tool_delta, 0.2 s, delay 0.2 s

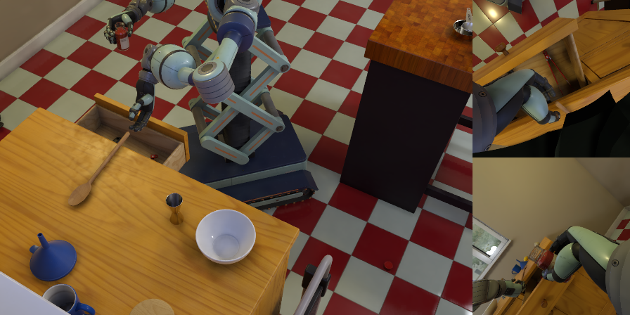R -402 1152 1521, 27 1 -96, -96 -5 -27, 36, tips 15 21 124, 21 72 125, 4 72 125, -13 72 121. L -309 1169 1110, -40 7 -91, 2 -100 -9, 34, tips 15 -22 124, 24 -72 125, 6 -71 125, -10 -40 66. Camera 2081, 0 77 64, 100 0 0

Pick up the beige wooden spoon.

R501500500500500500485t501523494i500490498m500492497r500496499 L501487502492499505501t500500500i500500500m500499500r500500500
